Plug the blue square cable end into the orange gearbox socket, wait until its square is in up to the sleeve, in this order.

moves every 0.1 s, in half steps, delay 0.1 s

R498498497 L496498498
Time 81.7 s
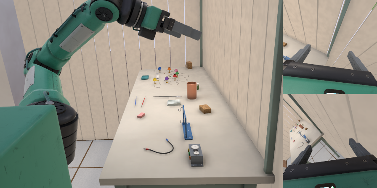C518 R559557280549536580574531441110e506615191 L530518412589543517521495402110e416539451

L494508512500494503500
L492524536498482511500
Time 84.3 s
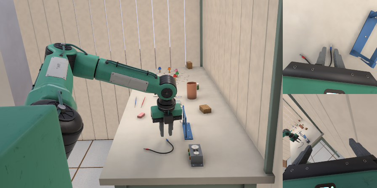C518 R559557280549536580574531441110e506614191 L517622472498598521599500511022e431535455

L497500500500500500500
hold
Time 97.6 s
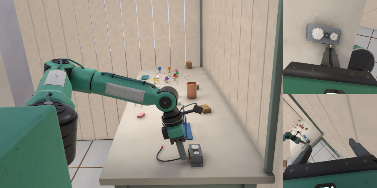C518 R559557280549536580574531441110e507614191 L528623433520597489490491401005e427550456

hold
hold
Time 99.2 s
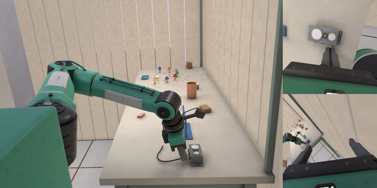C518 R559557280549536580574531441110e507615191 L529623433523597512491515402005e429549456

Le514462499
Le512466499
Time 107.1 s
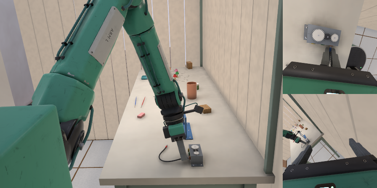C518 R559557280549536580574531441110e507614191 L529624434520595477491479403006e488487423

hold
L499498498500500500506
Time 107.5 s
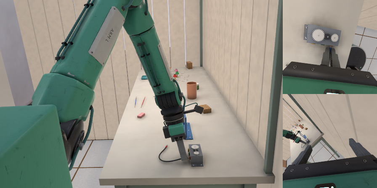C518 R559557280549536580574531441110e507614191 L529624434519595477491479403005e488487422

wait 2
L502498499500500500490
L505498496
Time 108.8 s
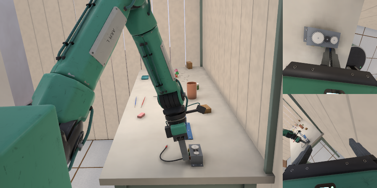C518 R559557280549536580574531441110e506614191 L530624434518596477491478403005e490487421

L496498498
hold
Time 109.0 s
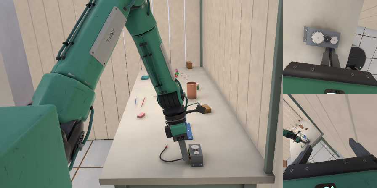C518 R559557280549536580574531441110e506614191 L530624434519596477491479403005e489487422

hold
L499498498
hold
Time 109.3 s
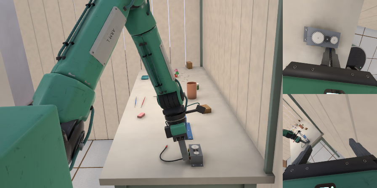C518 R559557280549536580574531441110e507614191 L530624434519595477491479403005e489487422

hold
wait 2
L499498498500500497517
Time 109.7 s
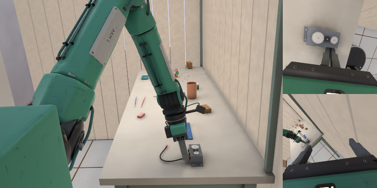C518 R559557280549536580574531441110e507614191 L530624434519595477491478403005e489487422

hold
L499498498
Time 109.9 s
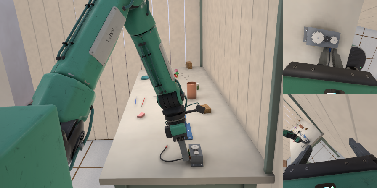C518 R559557280549536580574531441110e507614191 L530624434520595477491478403022e488487423

hold
L499496498
L497488502
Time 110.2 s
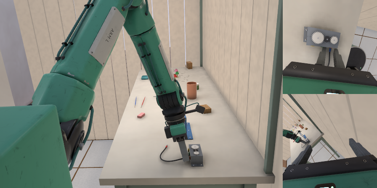C518 R559557280549536580574531441110e507614191 L530624434520595477491479403022e488487423

L494474505
L490460513500498497500e471480494
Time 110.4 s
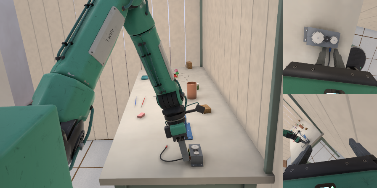C518 R559557280549536580574531441110e507614191 L530623434520595477491479403022e487486422

L486452518500498493500e453476500
L482446529499498488500e436476505
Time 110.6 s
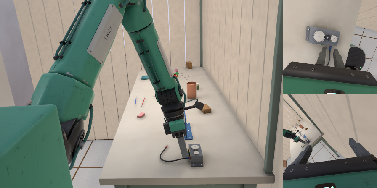C518 R559557280549536580574531441110e507614191 L529620435521595477491479403022e485484421

L479444536499496486500e431478504
L479450536499496486500
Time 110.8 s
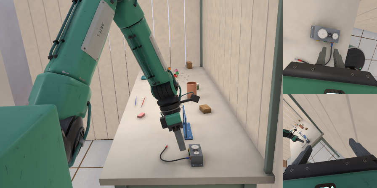C518 R559557280549536580574531441110e506614191 L528615438525594477491479403022e478482422

L483460530500498490500
L490476517501500494500
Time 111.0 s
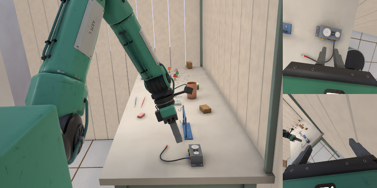C518 R559557280549536580574531441110e506614191 L525608443531592477492479403022e468479422

hold
hold
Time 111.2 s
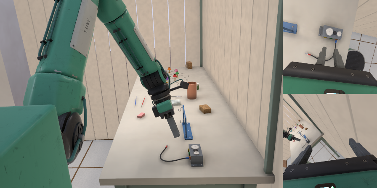C518 R559557280549536580574531441110e506614191 L525607444532592478491479403022e467479422

hold
hold
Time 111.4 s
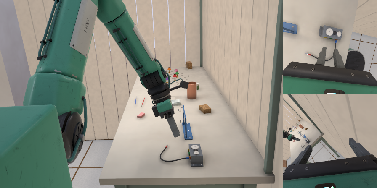C518 R559557280549536580574531441110e506614191 L525607444532592478491479403022e467479422

hold
hold
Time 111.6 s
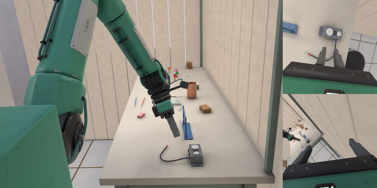C518 R559557280549536580574531441110e507614191 L525607444532592478491479403022e467479422

hold
hold
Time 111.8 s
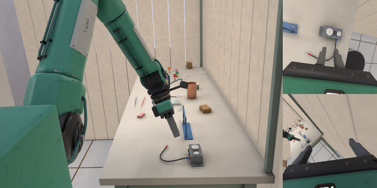C518 R559557280549536580574531441110e507614191 L525607444532592478491479403022e467479422

hold
hold
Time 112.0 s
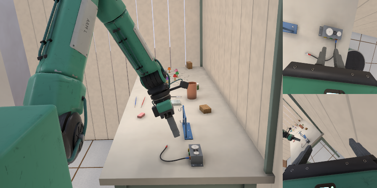C518 R559557280549536580574531441110e507614191 L525607444532592478491479403022e467479422

hold
hold
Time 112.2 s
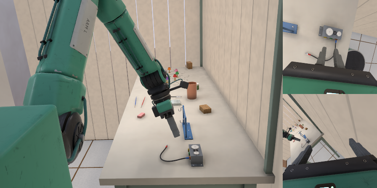C518 R559557280549536580574531441110e507614191 L525607444532592478491479403022e467479422

done
